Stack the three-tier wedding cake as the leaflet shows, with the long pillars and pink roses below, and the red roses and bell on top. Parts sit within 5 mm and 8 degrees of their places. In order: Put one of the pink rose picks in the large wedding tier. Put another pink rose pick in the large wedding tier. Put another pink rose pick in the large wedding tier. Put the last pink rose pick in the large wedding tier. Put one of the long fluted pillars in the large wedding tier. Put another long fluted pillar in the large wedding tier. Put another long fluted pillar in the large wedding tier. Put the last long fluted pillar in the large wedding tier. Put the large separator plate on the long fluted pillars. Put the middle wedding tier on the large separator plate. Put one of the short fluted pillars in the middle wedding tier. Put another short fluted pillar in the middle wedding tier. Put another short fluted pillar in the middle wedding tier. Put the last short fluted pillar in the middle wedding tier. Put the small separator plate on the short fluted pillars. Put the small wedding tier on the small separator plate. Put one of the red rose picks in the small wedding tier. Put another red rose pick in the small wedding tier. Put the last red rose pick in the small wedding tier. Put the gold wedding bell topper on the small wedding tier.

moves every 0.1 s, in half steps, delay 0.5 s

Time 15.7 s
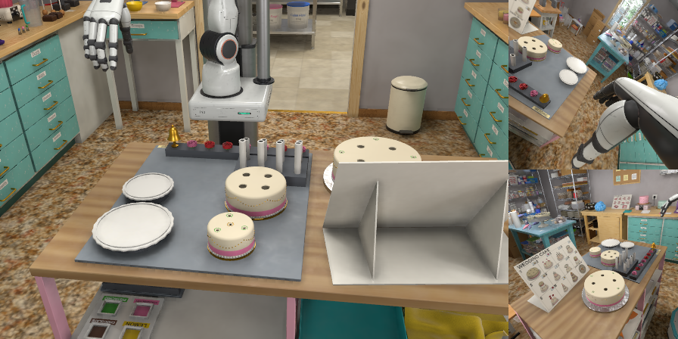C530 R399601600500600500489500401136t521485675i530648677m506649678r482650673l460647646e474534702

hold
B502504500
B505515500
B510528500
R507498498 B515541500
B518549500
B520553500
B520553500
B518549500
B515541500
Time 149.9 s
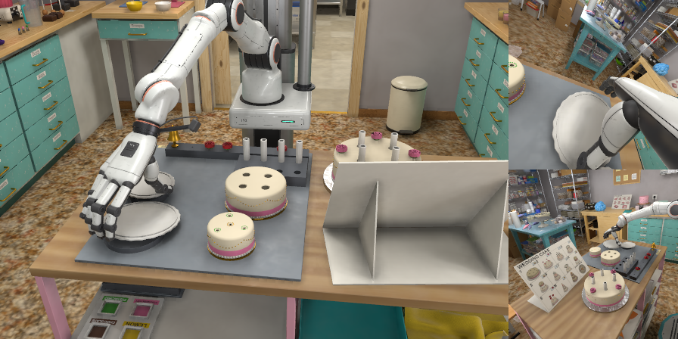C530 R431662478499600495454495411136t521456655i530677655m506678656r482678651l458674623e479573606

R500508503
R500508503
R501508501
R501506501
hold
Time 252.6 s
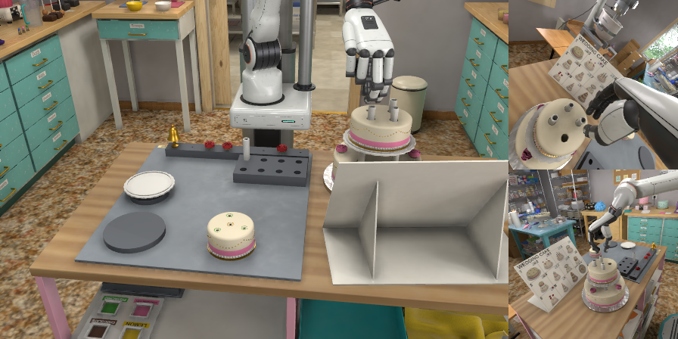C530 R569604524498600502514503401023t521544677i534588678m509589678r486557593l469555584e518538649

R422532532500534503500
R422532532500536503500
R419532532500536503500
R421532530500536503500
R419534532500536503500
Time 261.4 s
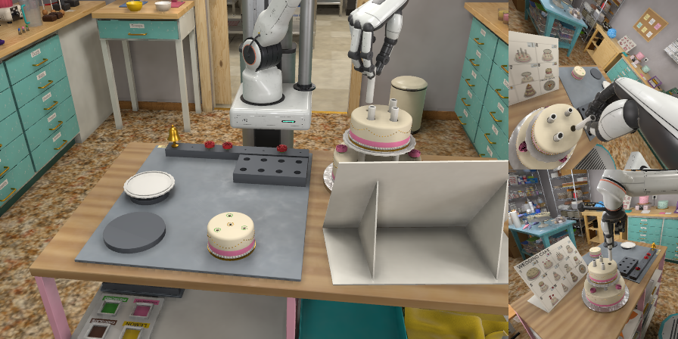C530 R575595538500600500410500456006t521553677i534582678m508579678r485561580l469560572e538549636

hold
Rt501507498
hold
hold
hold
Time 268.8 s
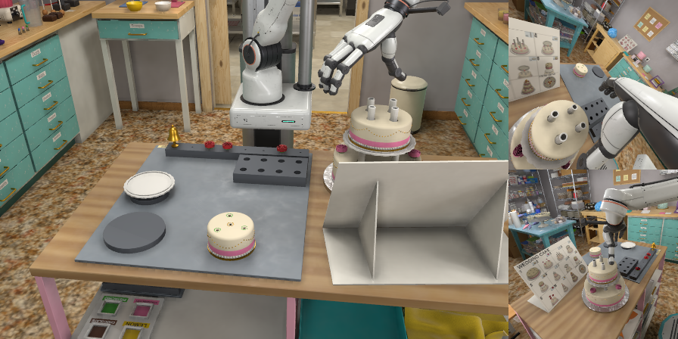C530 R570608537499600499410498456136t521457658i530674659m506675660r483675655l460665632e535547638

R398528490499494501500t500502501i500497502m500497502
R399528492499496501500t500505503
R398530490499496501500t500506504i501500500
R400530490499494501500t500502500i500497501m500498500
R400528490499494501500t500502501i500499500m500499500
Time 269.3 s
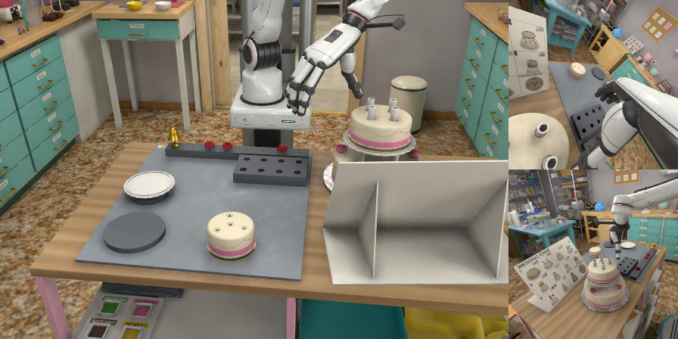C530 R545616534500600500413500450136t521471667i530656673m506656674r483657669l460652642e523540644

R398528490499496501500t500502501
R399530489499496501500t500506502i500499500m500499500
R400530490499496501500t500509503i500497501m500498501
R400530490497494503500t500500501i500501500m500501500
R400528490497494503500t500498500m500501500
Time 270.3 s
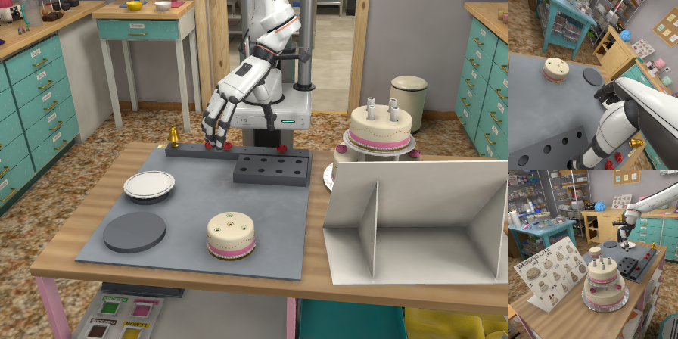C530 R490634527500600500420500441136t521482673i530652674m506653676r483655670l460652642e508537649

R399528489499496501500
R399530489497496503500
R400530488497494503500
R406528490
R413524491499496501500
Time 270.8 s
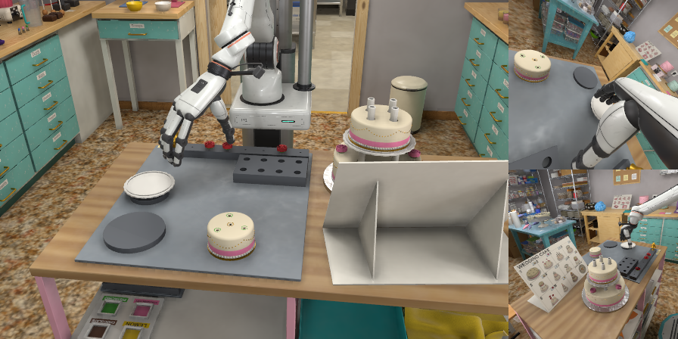C530 R463643524501600501423501436136t521480673i530654674m506654675r483655670l460652642e501539644

R436516493
R457510496497498503500
R482504499
hold
hold
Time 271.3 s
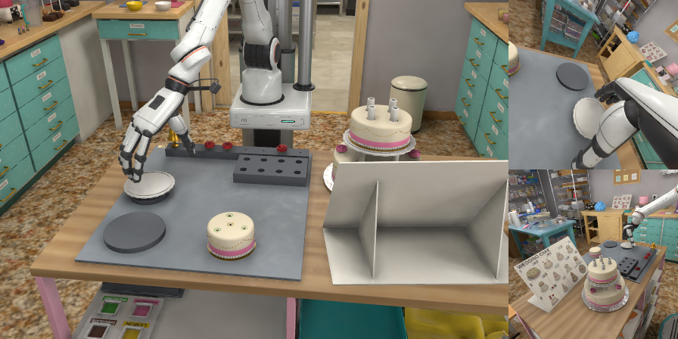C530 R437651521501600501426501432136t521480673i530654674m506654675r483655670l460652642e491544635

hold
hold
R501498501
R503498500
hold
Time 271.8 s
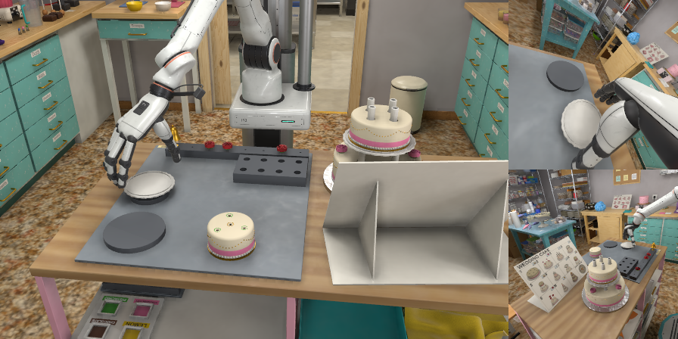C530 R429654520500600500427500431136t521480673i530654674m506654675r483655670l460652642e487546632

hold
hold
hold
hold
hold
R500500500
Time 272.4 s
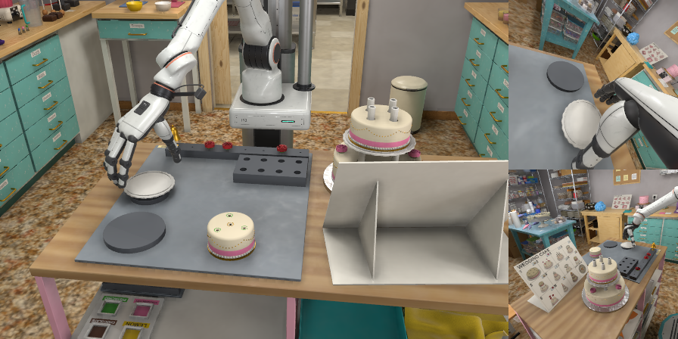C530 R429654519500600500427500431136t521480673i530654674m506654675r483655670l460652642e487546632

R500504497
R500506497
R500506494
R500506494
R500506494
R500506497
R500508497
R501510499
R500510500
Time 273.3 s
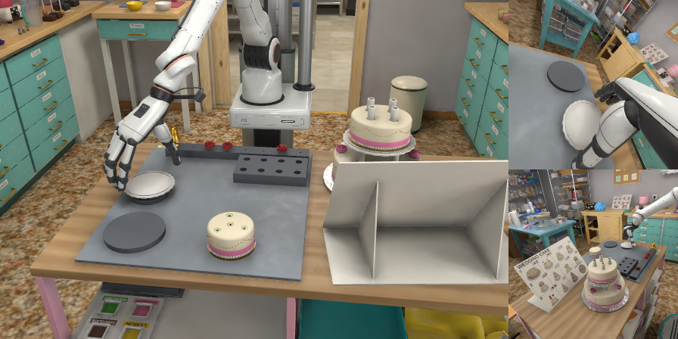C530 R429655518500600500427500431136t521480673i530654674m506654675r483655670l460652642e486547631

R501508501
R500508503
R501508501
R500508503
R500508503
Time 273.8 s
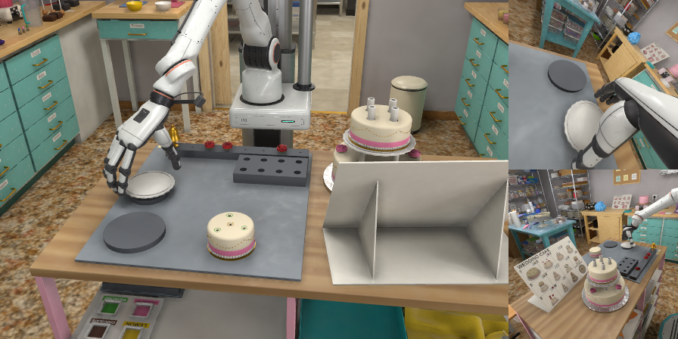C530 R429658517500600500427500431136t521480673i530654674m506654675r483655670l460652642e486549629

R500510503
R501510501
R500508500
R500506500
hold
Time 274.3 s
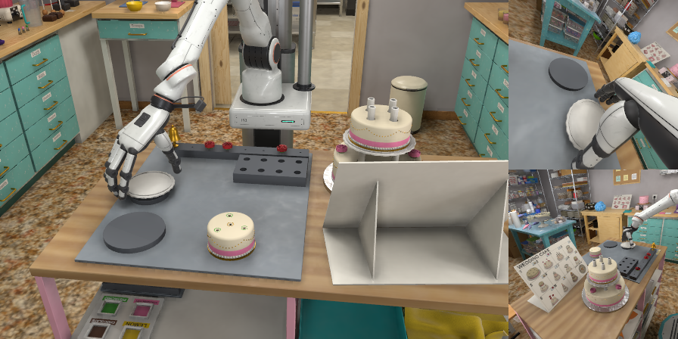C530 R429661517500600500427500431136t521480673i530654674m506654675r483655670l460652642e485549628

hold
hold
Rt501506503i500494503m500494503r500495503l501495503
hold
Rt500506503i500493503m500494502r500494502
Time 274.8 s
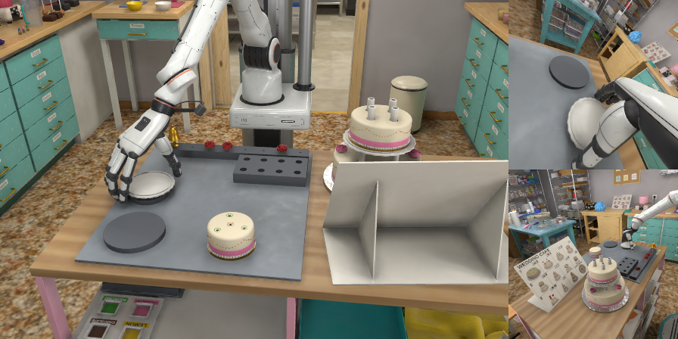C530 R429664517500600500427500431136t521480673i530654674m506654675r483655670l460652642e485550627

Rt500505501i500495501m500495500r500494501l500497502
Rt500503501i500495501m500496500r500495500
Rt500504501i500495500m500495500r499495500
Rt500507500i500494500m500495500r499495500l500498501
Rt500501500i500499500m500495500r500495500
Rm500495500r500495500
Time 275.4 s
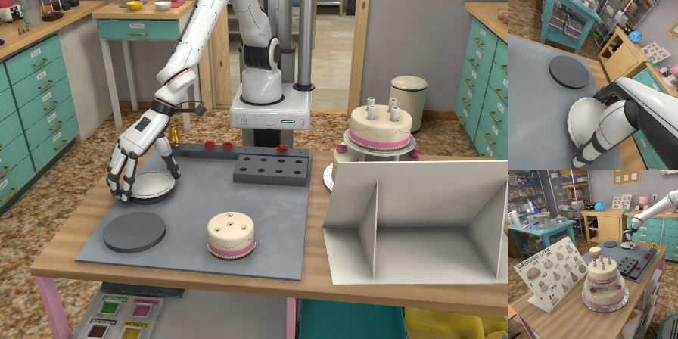C530 R429664517500600500427500431136t522485675i530648677m506649678r483650673l461648645e485550627

Ri500501501m500495500r500495500l500501500
Rt500508502i500495501m500501500r500495500l500498501
Rt500514502i500493501m500501500l500493504
Rt500518503i500491501m500499500l500493504
Rm500496500
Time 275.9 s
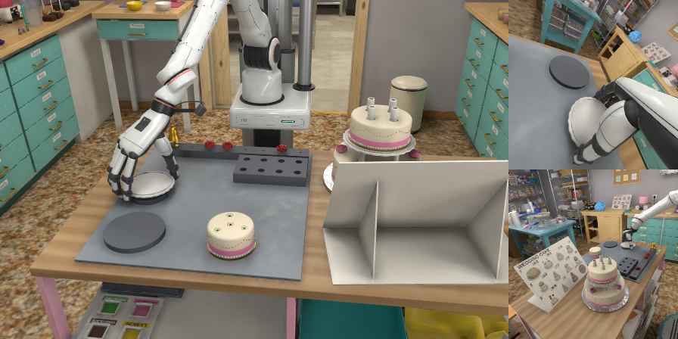C530 R429664517500600500427500431131t522490676i530642677m506641678r482642673l460644647e485550627

Rt500513502i500490502r500498500
hold
hold
hold
hold
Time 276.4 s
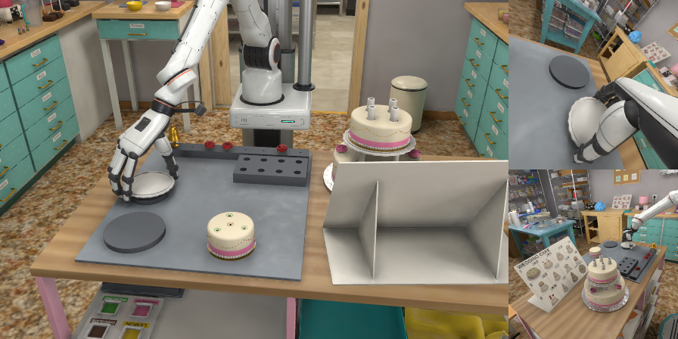C530 R429664517500600500427500431128t522492677i530642678m506641678r482636673l460638651e485550627

hold
R500496503
R500494503
R500492503
R501492501
R501492501
R501492501
R500492500
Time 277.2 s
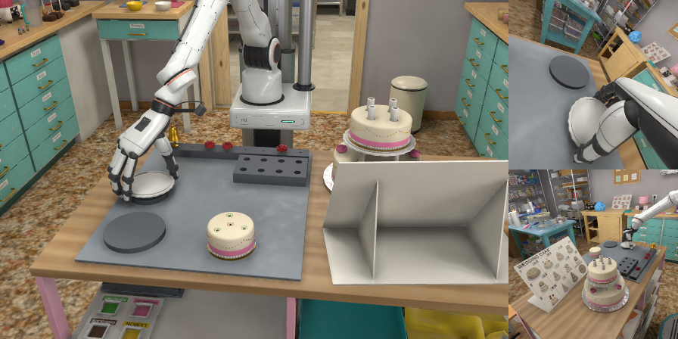C530 R429664517500600500427500431128t522492677i530642678m506640678r482635672l461635652e485550627

hold
R500496503
hold
hold
hold
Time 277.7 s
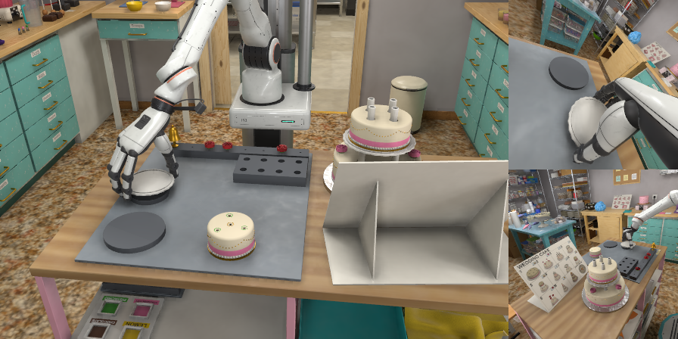C530 R429662517500600500427500431128t522492677i530642678m506640678r482635672l461635652e485550627

R506484503
R513472504
R533464508
R554464512
R574456516
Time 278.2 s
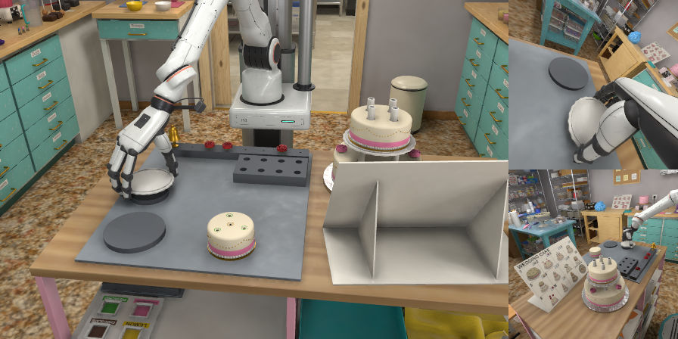C530 R429662517500600500427500431128t522492677i530642678m506640678r482635672l461635652e485550628

R587454520
R594452521
R596452520
R593452520
R594452521503500497500
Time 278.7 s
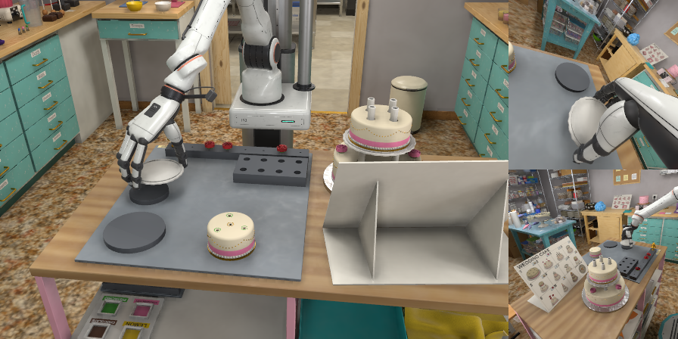C530 R438654518500600500427499431128t522492677i530642678m506640678r482635672l461635652e489546632

R594450521t499513502i498490502r501498500
R593452520
R596452520
R596452520
R596450520501500499500
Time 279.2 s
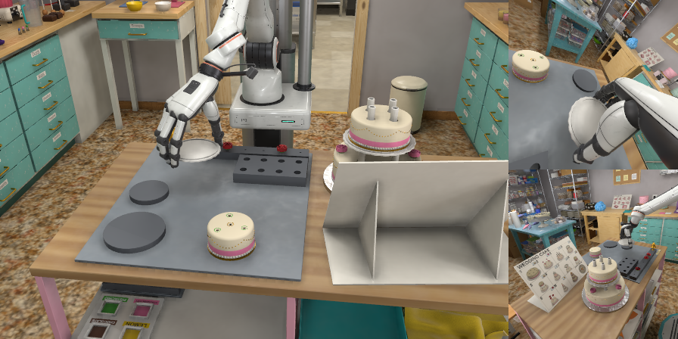C530 R463641524499600499427499432128t522492676i530642678m506640678r482635672l461635652e500539644

R593452520
R593452520
R596452520504500498500
R597454515
R598458511
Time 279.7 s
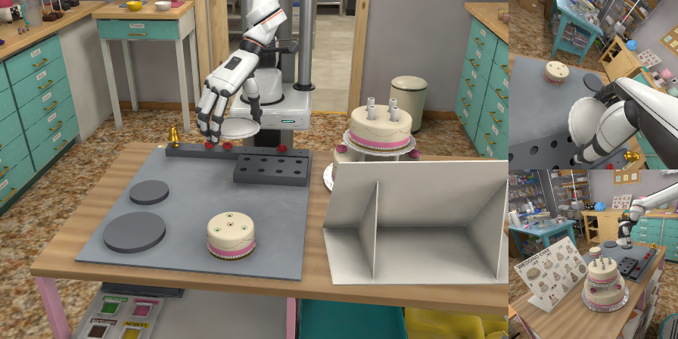C530 R489628529499600499427499432128t521491676i529641678m506639678r483635672l461635652e506535654

R600462510
R601466505i500491502r500499500
R603470500501500499500
R603474497
R604476492
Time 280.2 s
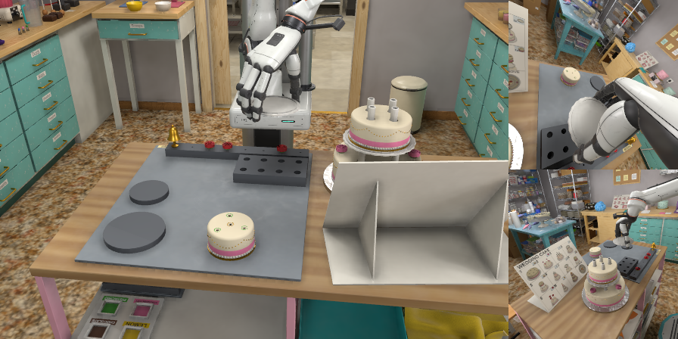C530 R516615533499600499426499433128t521491676i529641678m506639678r483635672l461635652e510535658

R604480490
R604484487
R603486485500500497500
R600486486
R590488487
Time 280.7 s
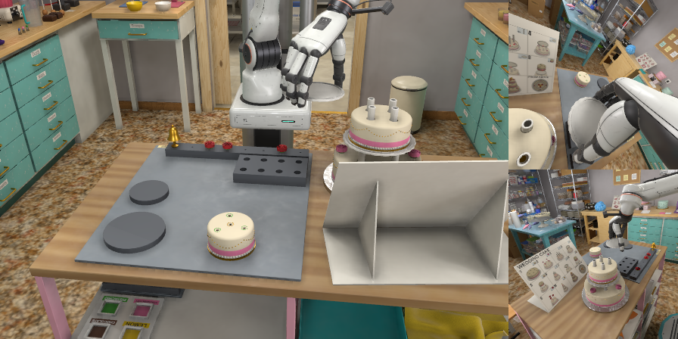C530 R544607534499600500426499433128t521491676i530641678m506639678r482635672l461635652e517537653

R572500490
R549514494
R525522496
R508522500
R499514501t501513503
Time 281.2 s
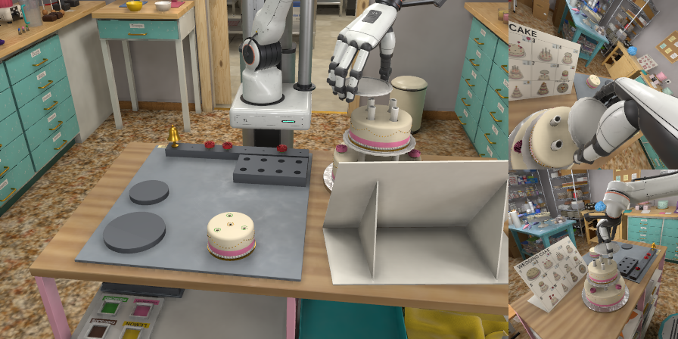C530 R572603530499600500425499433128t521491676i530641678m506639678r482635672l461635652e531544640

hold
hold
hold
hold
hold
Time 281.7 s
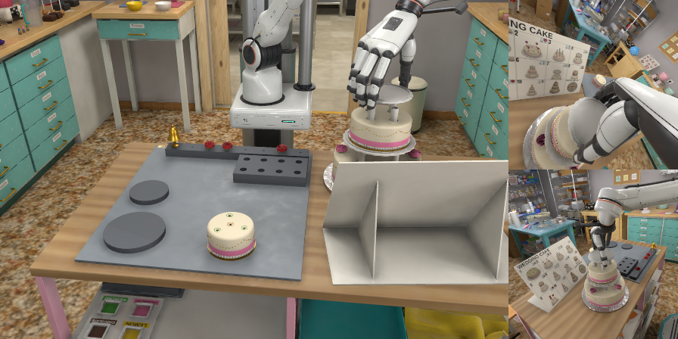C530 R582607528499600500426500433128t521491676i530641678m506639678r482635672l461635652e538550634

R497498503
R496498504
hold
hold
hold
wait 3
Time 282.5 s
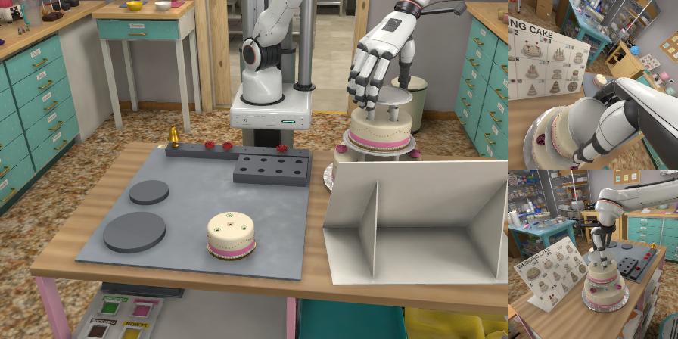C530 R582608528500600500426500433128t522491677i530641678m506639678r482635672l461635652e538550635

R497500503
R497504503500502500500
R499506501
R499506501
R497506503
R497506503
R499506501
R499506501
R497508503t500513502m501498501r499499501
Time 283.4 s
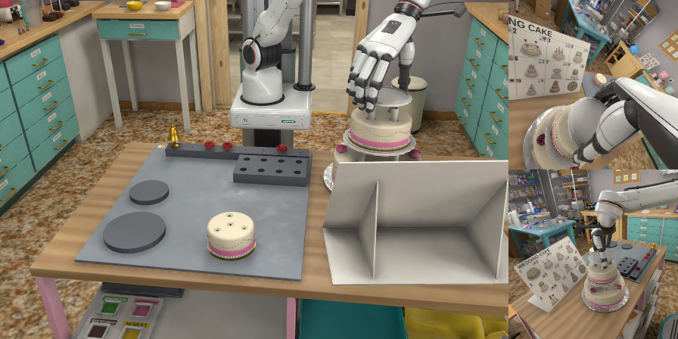C530 R582609528500600500425500434128t522491677i530641678m506639678r482635672l461635652e538550635

R497508503
R497506503
R497506503
R497504503
R499498501
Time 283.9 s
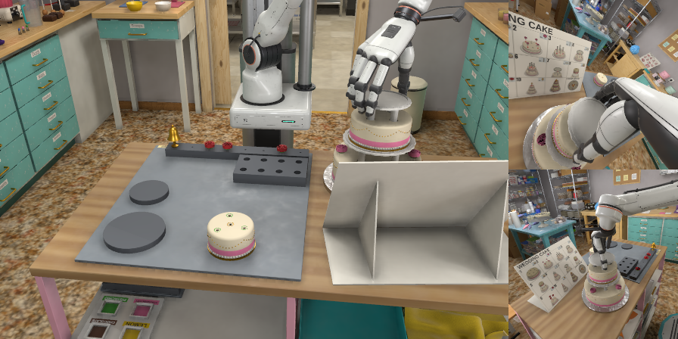C530 R582612528500600500425500434128t522491677i530641678m506639678r482635672l461635652e538550635

hold
hold
hold
hold
hold
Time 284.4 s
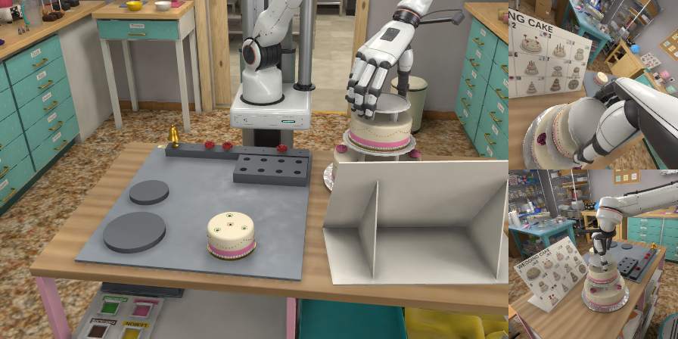C530 R581613528500600500425500434128t522491677i530642678m506640678r481635673l461635652e538550635

hold
Rt499512502r501499500
Rt500506501i500495501m500499500l500501500
Rt501500500i500501500m500501500r499500500
Rt500499500r499501500
Rt500499500i500502500m500502500r500502500l500501499
Rt500498500i500502500m500503500r500503500l500502499
Rt500497500i500503500m500504500r500504500l500503499
Rt500493498i500506498m500509499r500514499l500510495
Rt500495498r501513499l500512494
Rm499505499r501510499
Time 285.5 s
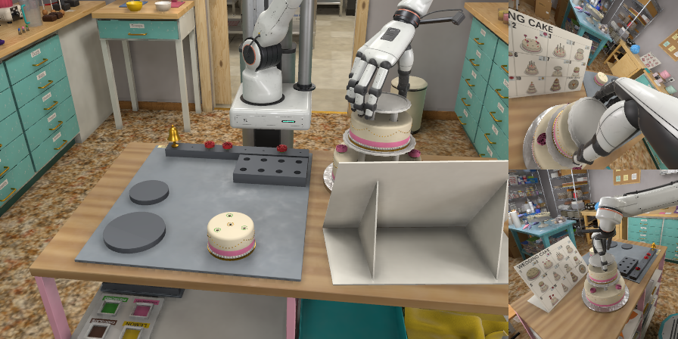C530 R582613528500600500425500434131t522490676i530643678m506640678r481635673l461635652e538550635

Ri500507497r501503499
Ri500508497
Ri500509496m500501499
Ri500505498
Ri500502499
